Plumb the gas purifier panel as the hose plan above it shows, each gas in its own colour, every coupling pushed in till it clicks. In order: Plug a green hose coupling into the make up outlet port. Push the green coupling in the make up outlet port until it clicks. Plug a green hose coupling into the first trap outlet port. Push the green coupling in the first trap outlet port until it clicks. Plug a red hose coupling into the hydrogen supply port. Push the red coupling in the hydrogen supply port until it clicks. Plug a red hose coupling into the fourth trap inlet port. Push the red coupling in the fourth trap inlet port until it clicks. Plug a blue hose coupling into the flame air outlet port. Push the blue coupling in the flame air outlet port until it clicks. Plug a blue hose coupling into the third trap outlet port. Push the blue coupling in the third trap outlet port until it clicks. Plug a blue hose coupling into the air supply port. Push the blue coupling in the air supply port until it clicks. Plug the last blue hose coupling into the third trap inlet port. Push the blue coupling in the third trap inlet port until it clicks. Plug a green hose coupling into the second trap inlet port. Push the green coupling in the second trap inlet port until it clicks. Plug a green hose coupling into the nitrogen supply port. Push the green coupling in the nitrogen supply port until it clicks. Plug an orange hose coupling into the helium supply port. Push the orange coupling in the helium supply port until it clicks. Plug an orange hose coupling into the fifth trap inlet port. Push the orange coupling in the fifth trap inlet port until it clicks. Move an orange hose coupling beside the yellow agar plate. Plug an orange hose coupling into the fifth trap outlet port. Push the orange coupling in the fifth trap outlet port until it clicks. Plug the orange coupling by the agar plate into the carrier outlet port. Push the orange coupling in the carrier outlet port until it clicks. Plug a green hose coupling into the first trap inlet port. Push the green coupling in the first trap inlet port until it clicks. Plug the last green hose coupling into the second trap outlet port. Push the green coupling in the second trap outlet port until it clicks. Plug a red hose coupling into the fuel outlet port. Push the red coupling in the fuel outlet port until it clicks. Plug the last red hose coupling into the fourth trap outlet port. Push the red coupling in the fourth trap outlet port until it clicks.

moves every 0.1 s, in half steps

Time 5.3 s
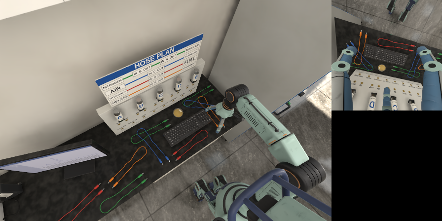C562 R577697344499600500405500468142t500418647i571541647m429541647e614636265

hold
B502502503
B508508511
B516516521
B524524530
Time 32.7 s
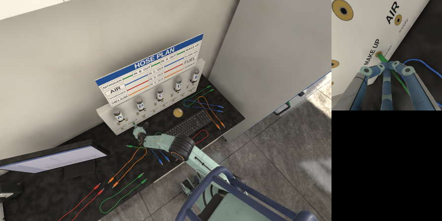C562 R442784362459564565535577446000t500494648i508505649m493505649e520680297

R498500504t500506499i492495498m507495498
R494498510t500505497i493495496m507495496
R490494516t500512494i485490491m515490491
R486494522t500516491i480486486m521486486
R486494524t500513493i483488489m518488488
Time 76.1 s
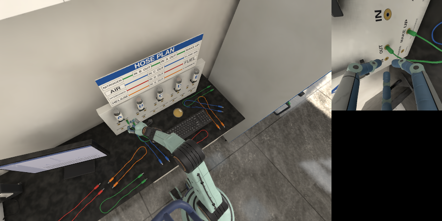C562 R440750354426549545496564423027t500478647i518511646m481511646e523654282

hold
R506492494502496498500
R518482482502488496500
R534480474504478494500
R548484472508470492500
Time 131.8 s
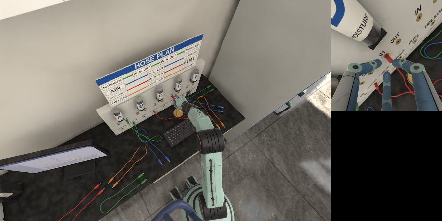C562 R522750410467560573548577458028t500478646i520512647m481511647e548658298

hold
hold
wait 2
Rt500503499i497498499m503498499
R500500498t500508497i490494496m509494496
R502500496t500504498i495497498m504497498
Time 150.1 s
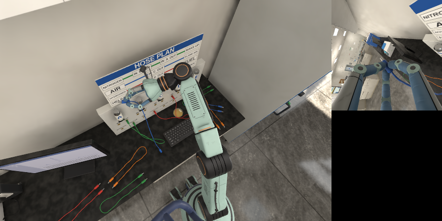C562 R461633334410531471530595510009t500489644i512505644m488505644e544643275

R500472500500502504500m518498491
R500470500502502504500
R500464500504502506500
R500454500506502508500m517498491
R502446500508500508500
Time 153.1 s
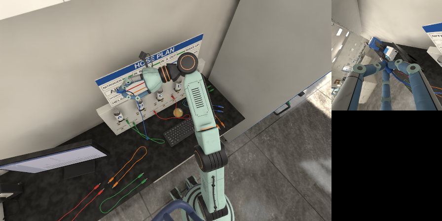C562 R461615334407526475522596518010t500488644i512505644m487505644e543646281

hold
hold
hold
hold
hold
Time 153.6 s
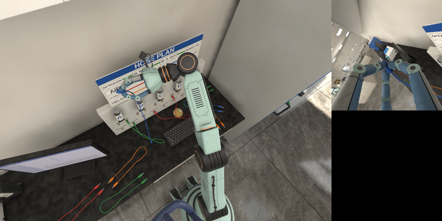C562 R461615334407526475522596518010t500488644i512505644m487505644e543646281

hold
hold
hold
hold
hold
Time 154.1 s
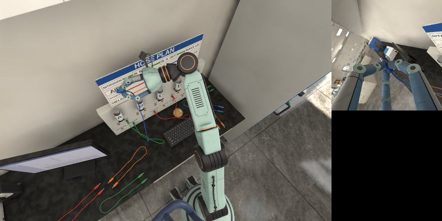C562 R461615334407526475522596518010t500488644i512505644m487505644e543646281

R498500486498500498500
R496500470494500494500
R494500452494498494500
R490504442494496494500
R490504438494494492500t499501500
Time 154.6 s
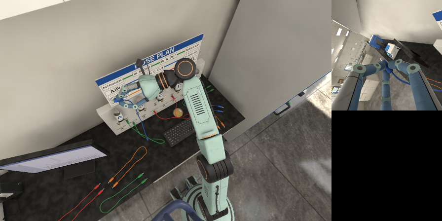C562 R459616325408528472525596514010t500488644i512505644m487505644e544641272

R492502440496492492500
R492502442498492492500
R490504440498492494500
R490504438500490494500
R492502438504488494500
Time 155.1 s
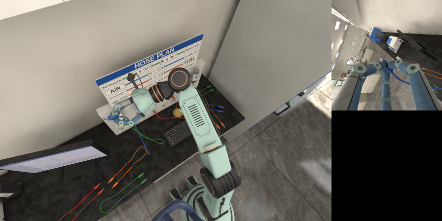C562 R457617308412533465530595514009t500489644i512505644m487505644e546637261

R492502440506486494500
R492504442506486494500
R492506442506484494500
R494510440506482494500
R496518444504482494500
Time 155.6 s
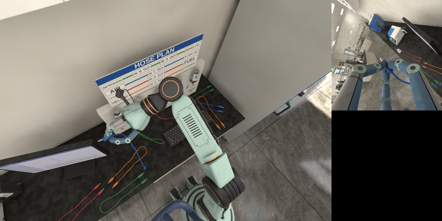C562 R455619291420539455532592523009t500489644i512505644m487505644e547635256

R504530452504482492500
R522552476502484490500
R538572504498490486500t499500500
R550576532500498488500t499500500
R556572554502502492500t499500500
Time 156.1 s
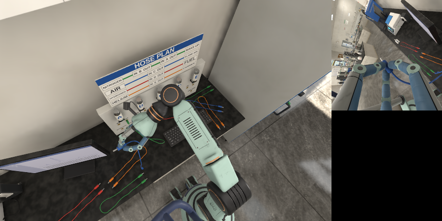C562 R463636289429547448538588528009t500488644i512505644m487505644e550634251

R556568562502506496500t499500500
R556568566502508498500t499500500
R554566566502510500500t499500500
R554568566500510500500t499500500
R552570566500512500500t499500500
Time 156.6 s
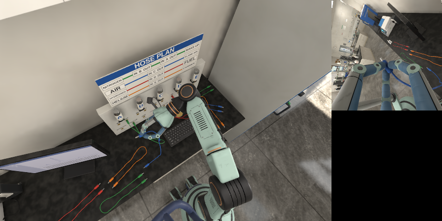C562 R477653305425547453540588525009t500488644i512505644m487505644e551634253

R550572568500514500500
R550574566500516500500
R548574564498518500500
R546574562500522498500
R544576560502526496500
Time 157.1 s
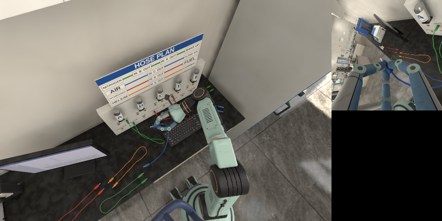C562 R492676326417546468543589516009t500488644i512505644m487505644e552636260

R542578560502530494500t499501500
R540578558502532492500t499501500
R538580558502534492500t499500500
R536582560502534490500t499500500
R534582560502534490500t499500500
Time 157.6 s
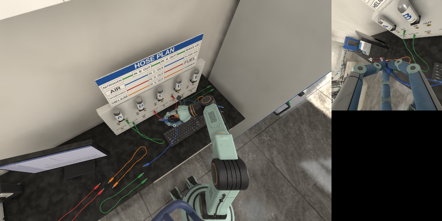C562 R502698343415552494552586502009t500488644i512505644m487505644e554637264

R530582558502536492500t499500500
R528584558502536496500t499500500
R526586558502536498500t499500500
R522588558500538498500t499500500
R518588558500538498500t499500500
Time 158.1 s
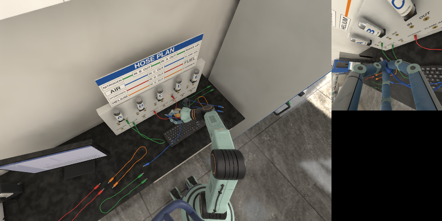C562 R510722360419553523551585484009t500488644i512505644m487505644e555640272

R516590558500538498500t499500500
R512588558498536496500t499501500
R508590558498536494500t499501500
R504588558498534492500t499500500
R498590556496534490500t499500500
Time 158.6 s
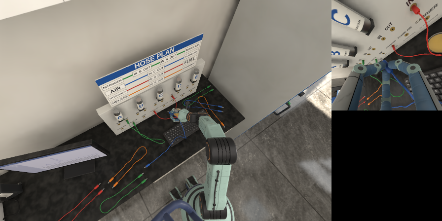C562 R513746377432558546547582466009t500489645i512505644m487505644e554648286

R494592558494534490500t499500500
R490590560494532490500t499500500
R484588560496528492500t499500500
R478586560498526494500t499500500
R474584560498526496500t499500500
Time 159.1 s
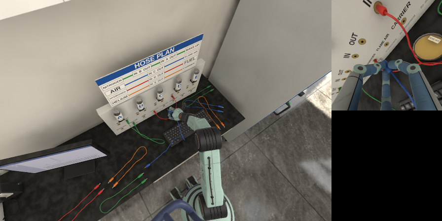C562 R511771393450565558541576450009t500488645i512505644m487505644e547661301

R472574554500522498500t499500500i484498492
R472560546502518498500t499501500
R478540534502512500500t499501500
R484524522502508500500t499500500
R492512512t499500500
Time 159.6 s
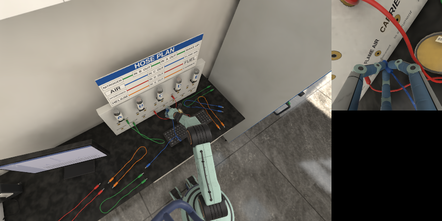C562 R506784403459565563536576445009t500489645i512505644m488505644e541675310

R494504506t500508496i487495494m514494493
hold
hold
R500500500
hold
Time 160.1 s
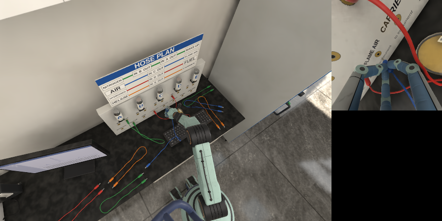C562 R505785403459565564535576446004t500494642i512503644m488503644e540675311

hold
R496498506508502506500t500504497i485495491m516495491
R492498512514502508500t500505497i484495491m517494491
R494498512510502506500t500506497i483494491m518494490
R494498510
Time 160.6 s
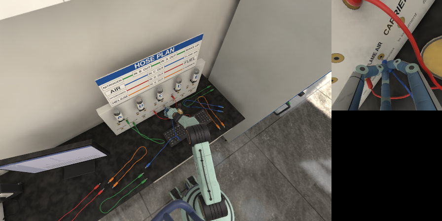C562 R504784405457559569531581450003t500495642i512502644m489503644e540677312

R494500508m518494490
R496500508
R498500506
R498498504
hold
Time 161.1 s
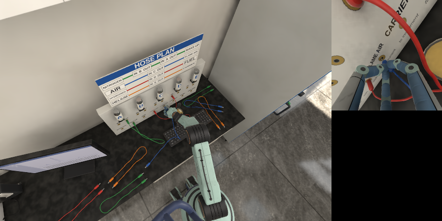C562 R504784406457559569531581450002t500496641i512502644m489503644e540678312

hold
R498500504
hold
hold
R500500498
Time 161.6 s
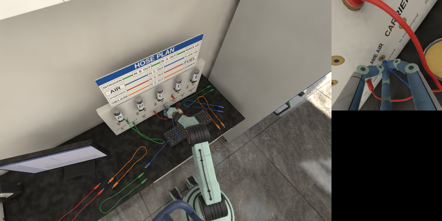C562 R504784406457559569531581450002t500496641i512501644m489503645e540678312

R504500494
R504500494
hold
hold
hold
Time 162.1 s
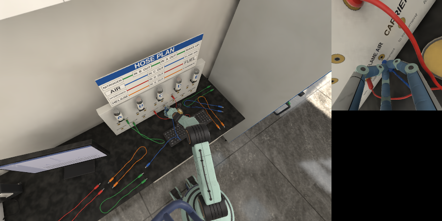C562 R504784405457559569531581450002t500496642i512501644m489503645e540677312

R502498498492504496500
R502498494486508490500
R500496494482508488500
R500498496482508490500
R498498504490506492500
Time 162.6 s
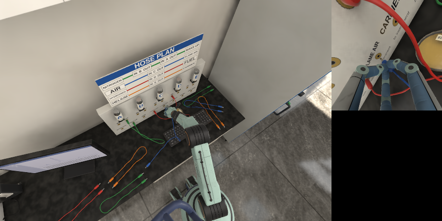C562 R505784404466570563534571438002t500496642i512501644m489503644e538675310

R494498512
R492500512
R494500508
R498500504
R498500502
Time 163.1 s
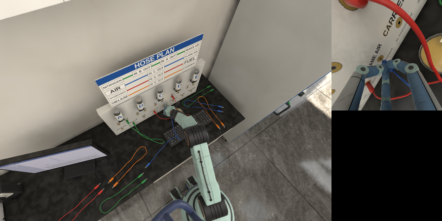C562 R503784407467571563534571438002t500496642i512501644m489503644e537676310

hold
hold
hold
hold
hold
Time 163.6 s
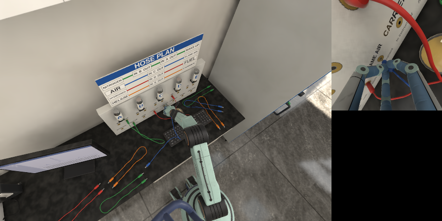C562 R503784407467571563534571438002t500496642i512501644m489503644e537676310

R500500502
R498500504
R496500508
R494500510
R492502512
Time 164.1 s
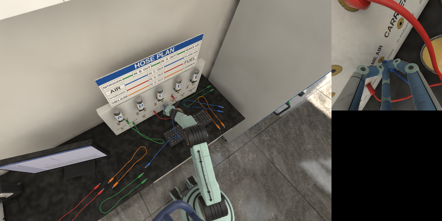C562 R503784408467571563534571438002t500496641i512501644m490504645e537677311

R490502512
hold
Ri482496490
hold
hold
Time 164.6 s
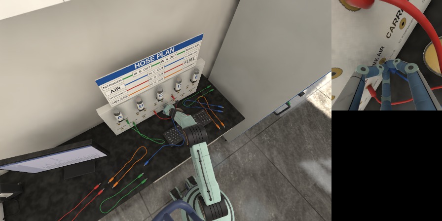C562 R502784409467571563534571438002t500496641i512501644m490504645e537678311

hold
R500500500
hold
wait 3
Rt500503498i484497491m515493490
Rt500497501i492502497m508498496
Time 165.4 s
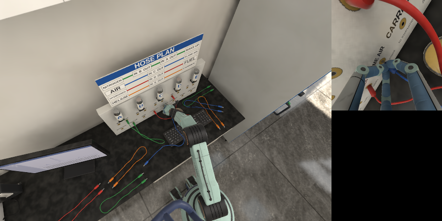C562 R502784409467571563534571438002t500496641i512500644m490504645e537678311

Rt500492504i498505501m501502500
hold
R498500502
Rt500502499i493499497m507497497
R498500502t500509495i486494492m514492492
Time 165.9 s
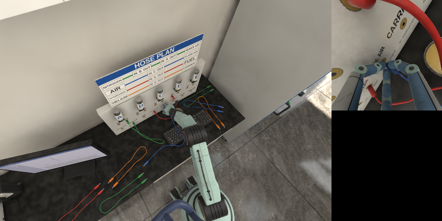C562 R501784409467571563534571438007t500490644i512505645m489506645e537678311

Rt500512493i482492488m518490488
Rm517491489
Rt500504498i484495490m516493490
Rt500497502i492500496m508498496
Rt500492504i499504500m502502499
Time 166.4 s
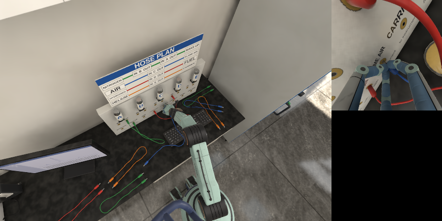C562 R501784409467571563534571438003t500495642i512502645m489504645e537678311

Rt500492504m502502500
hold
Rt500503499i491497496m508496496
Rt500511494i484492491m516491490
Rt500513493i484491490m516491489
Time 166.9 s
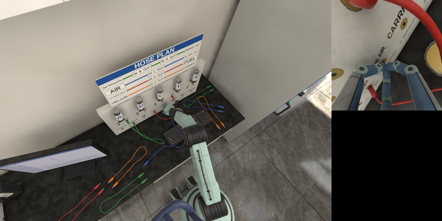C562 R501784410467571563534571438000t500492644i506503642m494503643e537678311

Rt500499503i503502504m498502504
Ri502502504m498502504
Rt500500502m499501503
Rt500504500i498499501m503498501
Rt500505500i496498500m504498500
Rm504498500
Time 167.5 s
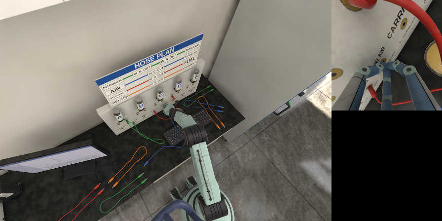C562 R501784410467571563534571438000t500492647i508505647m493504647e537678311

R510500484t500503499i497498499m504498498
R528498456t500505497i494496497m507495496
R530496454
R516498476
R504502494t500505498
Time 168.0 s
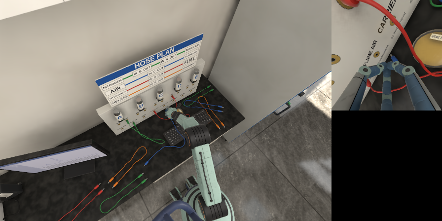C562 R506783402467570563534571438000t500493647i507504647m494504648e538673308

hold
R500500500
hold
hold
R512492484t500503498i496498497m504497497
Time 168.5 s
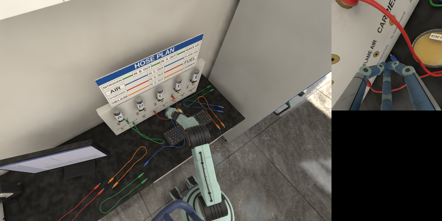C562 R506784402467571563534571438000t500493647i507504647m494504648e538673308

R530480464t500495499i502501499m497501499
R550462454t500487499i510505499m489506499
R564450454t500485500i512507500m487508500
R574444464t500489500
R580446476498500500500t500496500m494503500
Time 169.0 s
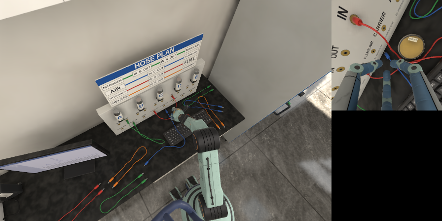C562 R518774392467570563534571438021t500480647i515509646m484509647e546660299

R586450490
R594456502
R596470512
R598484520
R596502526
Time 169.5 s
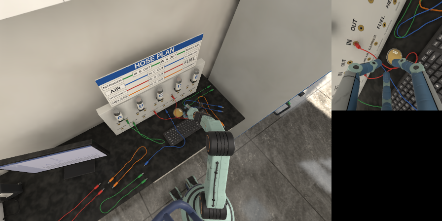C562 R546763392467571563534571438028t500478647i519511647m481511646e558654295

R594518528
R580528526
R562530522
R542526516
R524520510
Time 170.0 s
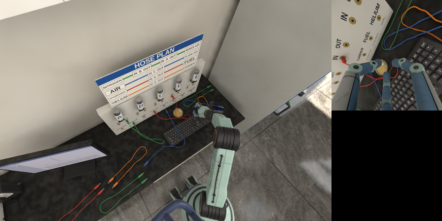C562 R565769398467571562534570438028t500478647i519511647m481511646e568662303

R512512504
R506504502
hold
hold
hold
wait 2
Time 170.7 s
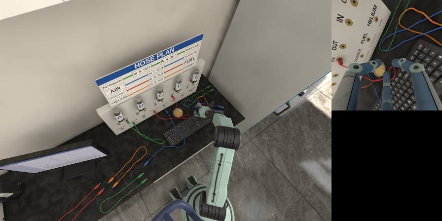C562 R567771399467571562534571438028t500478647i519511647m481511646e569663304

R486492498500498500500t500496500i503502500m497502500
R468482496502496500500
R440470490502490502500
R418466484502488502500
R408472478496490500500
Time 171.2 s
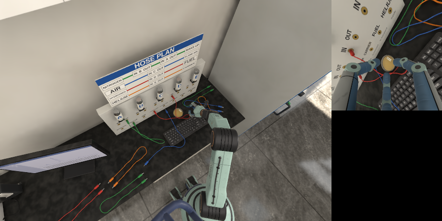C562 R552765396463570561538571441035t500474647i522513647m478513646e564659300

R408484472490496498500
R414500468484506496500
R422512468480516492500
R426520474484522490500
R426526482488524490500
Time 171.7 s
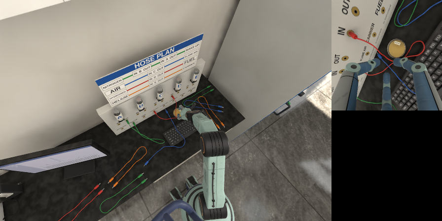C562 R530767388474580554534560427035t500474647i522513647m478513647e551654294

R426530490494524492500
R428534500500526494500
R432540510506528496500
R436542520512526498500
R446542528516526502500
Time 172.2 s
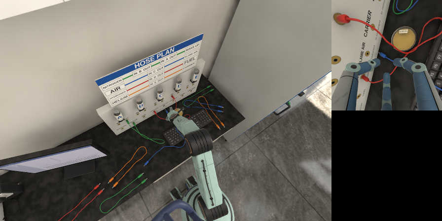C562 R512777391491579561518561423035t500474647i522513647m478513647e536661298

R454540534520524508500
R464544532518520508500
R474548526512514506500
R486542518506508504500
R496528510504504502500
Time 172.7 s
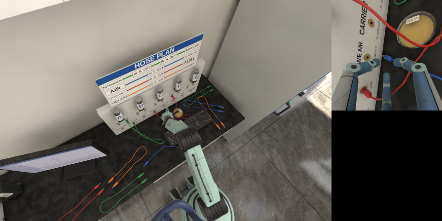C562 R505788398496571570504570429035t500474647i522513647m478513647e527674305

R502516504
R502508500
R502504500
hold
hold
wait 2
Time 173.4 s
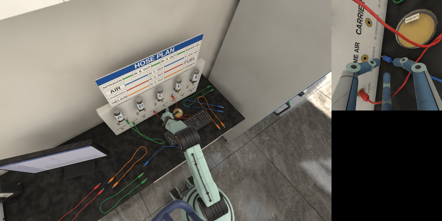C562 R505790398497570571503571430035t500474647i522513647m478513647e527676307

R498506516498498500500
R498512530498494500500
R498514536500492500500
R496514534500494500500
R496516522500496500500
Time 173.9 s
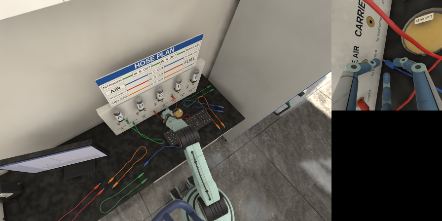C562 R505793404494571570506570429035t500474647i522513647m478513647e528682310

R498520508
R500514500
hold
hold
hold
R500502500
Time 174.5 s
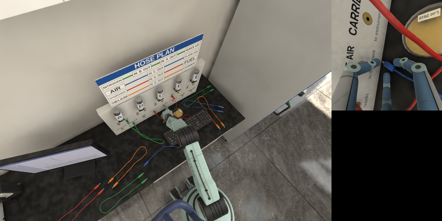C562 R504796406493571570507570429035t500474647i522513647m478513647e528684311

R500506500
R500510500
R500508500
R500506500
R500508500
